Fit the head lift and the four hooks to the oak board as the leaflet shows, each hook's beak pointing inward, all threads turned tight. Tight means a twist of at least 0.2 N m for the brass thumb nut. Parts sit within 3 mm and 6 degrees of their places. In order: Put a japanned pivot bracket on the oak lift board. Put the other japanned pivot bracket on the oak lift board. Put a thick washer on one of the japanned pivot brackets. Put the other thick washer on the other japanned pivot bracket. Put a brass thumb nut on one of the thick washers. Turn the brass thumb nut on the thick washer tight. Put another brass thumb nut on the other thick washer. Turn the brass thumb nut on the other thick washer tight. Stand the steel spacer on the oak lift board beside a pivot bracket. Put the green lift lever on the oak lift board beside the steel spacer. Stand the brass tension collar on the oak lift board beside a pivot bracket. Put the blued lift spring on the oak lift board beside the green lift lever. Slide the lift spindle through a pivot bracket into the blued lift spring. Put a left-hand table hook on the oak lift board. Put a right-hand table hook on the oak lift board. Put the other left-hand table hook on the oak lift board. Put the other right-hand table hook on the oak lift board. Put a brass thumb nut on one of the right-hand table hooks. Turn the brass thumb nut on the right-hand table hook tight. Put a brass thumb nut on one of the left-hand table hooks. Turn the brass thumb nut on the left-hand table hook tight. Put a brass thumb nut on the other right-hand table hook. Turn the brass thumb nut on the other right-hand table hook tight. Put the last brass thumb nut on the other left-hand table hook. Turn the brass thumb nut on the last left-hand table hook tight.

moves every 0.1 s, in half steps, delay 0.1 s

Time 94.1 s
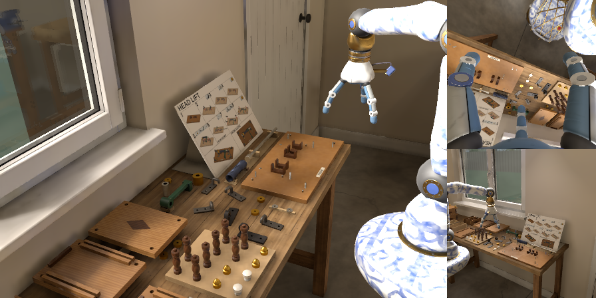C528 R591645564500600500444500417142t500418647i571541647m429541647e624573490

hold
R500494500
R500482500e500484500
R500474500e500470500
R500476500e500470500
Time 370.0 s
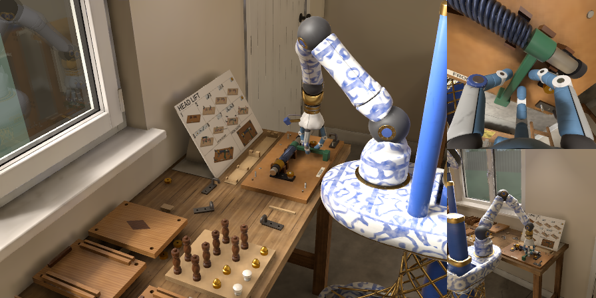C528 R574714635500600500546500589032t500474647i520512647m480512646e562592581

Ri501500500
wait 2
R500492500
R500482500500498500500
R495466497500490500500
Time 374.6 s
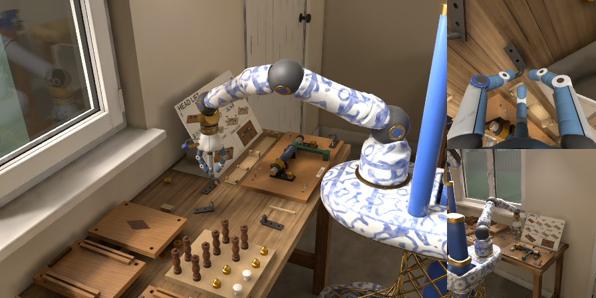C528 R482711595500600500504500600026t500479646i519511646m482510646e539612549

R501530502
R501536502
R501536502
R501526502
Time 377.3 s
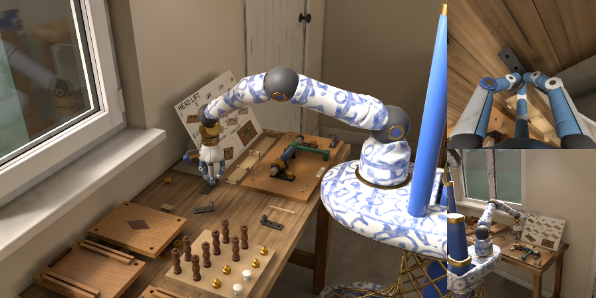C528 R482722596500600500504500600004t500490646i509505646m492505646e536617551

R502464499e507486489
R503450500
R501436502t500520488i477487483m524486482
R505430506t500522486i474485480m527484479
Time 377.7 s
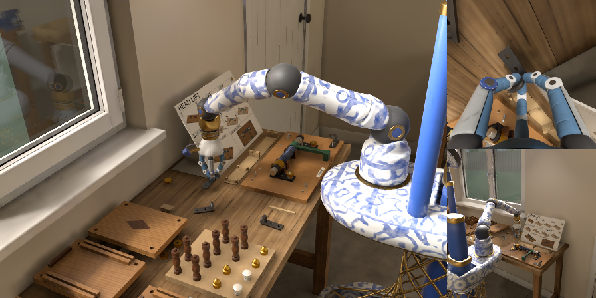C528 R483714596500600500504500600004t500490646i509505646m492505646e538614549

R519432520502498499500t500524485i472484477m529483476
R536440537
R556458558
R572474573499498498500
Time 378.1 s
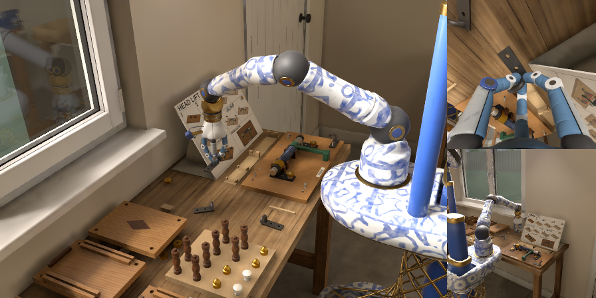C528 R487700600500600500503500600004t500490646i509506646m493505646e543605550

R582484585
R587492589500498500500e520480543
R588496590e519486544
R587496589500498500500e518488550
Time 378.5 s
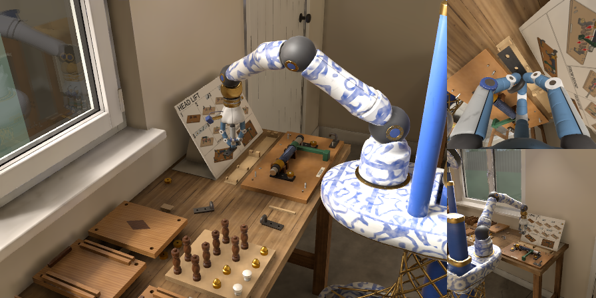C528 R502696615500600500502500600004t500490646i509506646m493505646e548599559

R588494590
R588494590502498499500
R588496590
R587496589502498499500
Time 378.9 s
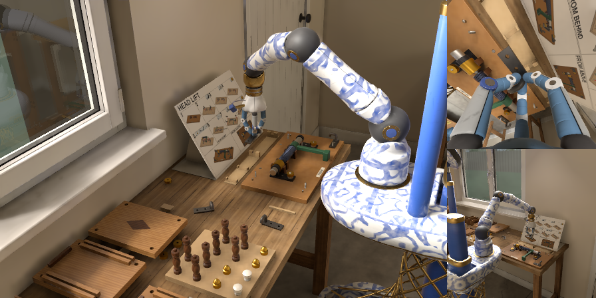C528 R521695635500600500500500600004t500490646i509506646m493505646e553596571

R588494590
R588494590500498500500
R587496589500498500500e524518566
R587496589502498499500e524524566
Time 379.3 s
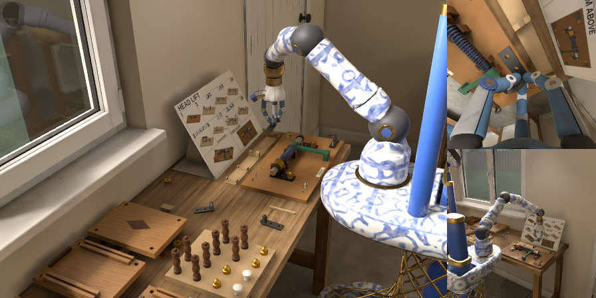C528 R543694658500600500498500600004t500490646i509506646m493505646e559597586

R581502581502498499500e527524563
R573508572e527526561
R552524553
R533540533
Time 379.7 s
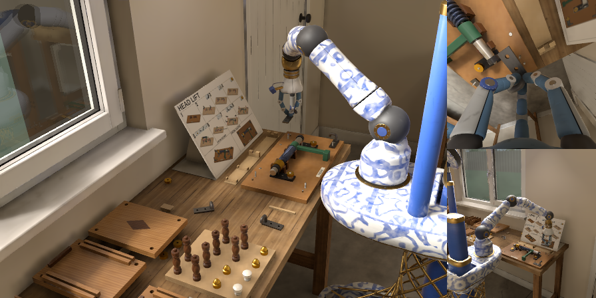C528 R561695676500600499497501600004t500490646i509506646m493505646e565603600

R516548516
R504550505
R500538500500498500500
R500522500
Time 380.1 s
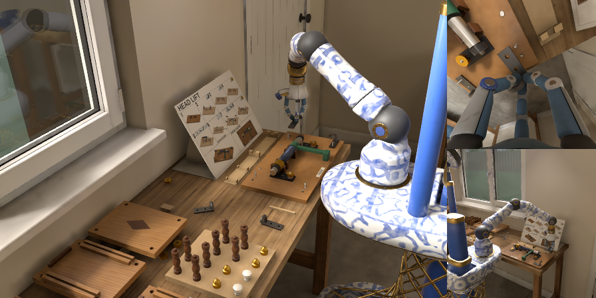C528 R566705680500600500497500600004t500490646i509506646m493505646e566609606

R499510498t501524484i472485478
hold
hold
hold
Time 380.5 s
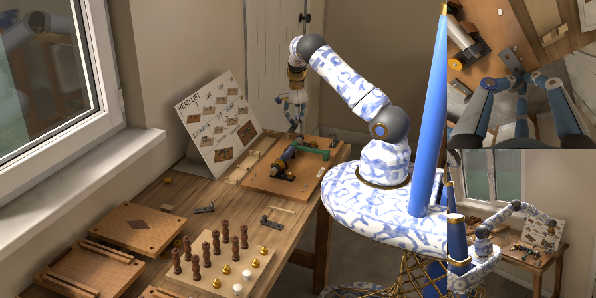C528 R565709680500600500496500600004t500491646i509506646m493506646e566610607

R498500501500502500500
R497502503500502503500
R495504504498504504500
R497504505495504504500
R495506507495504504500
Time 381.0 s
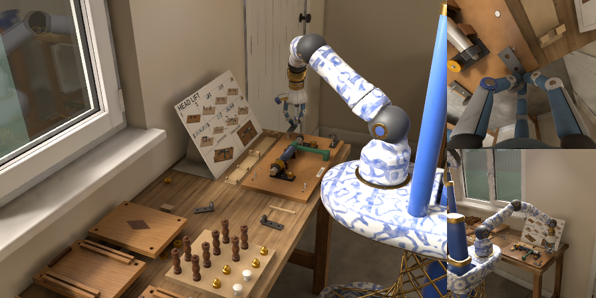C528 R565709681499600499498501600004t500491646i509506646m493506646e566611608

R494508505497504505500
R496508501498504504500
R498508501
R498510501
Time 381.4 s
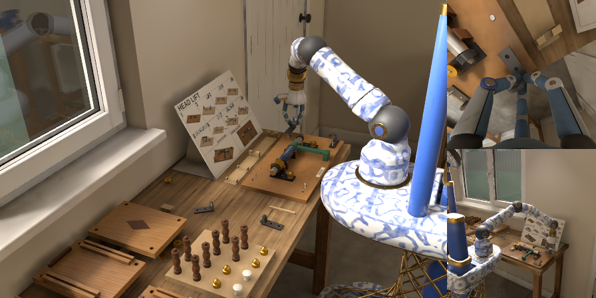C528 R564711682496600496501504600004t500491646i509506646m493506646e567613610

R498510501498500501500
R500510500
R502510499
R500512497
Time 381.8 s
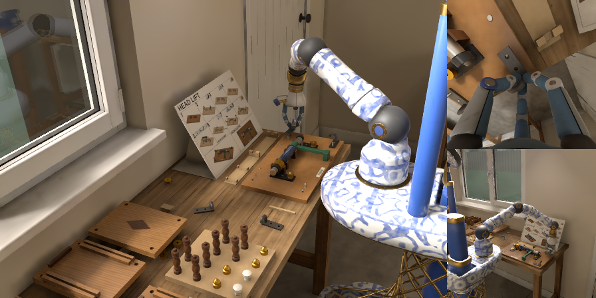C528 R563713682495600496501504600004t500491646i509506646m493506646e567615612

R500512500
R500510500t501523484m529483475
R500508500t501524484
R500508500t501523484
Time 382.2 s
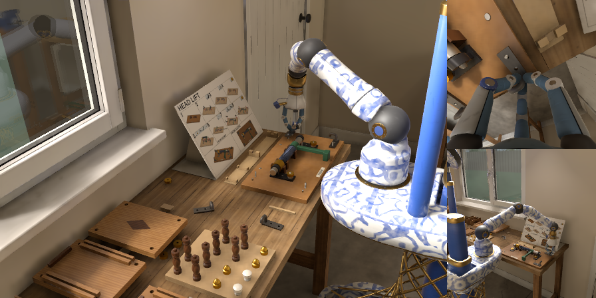C528 R563716682495600496501504600004t500491646i509506646m493506646e567616612

R500508500t501523485
Rt501523485
Rt501523485
R500500500t501523485
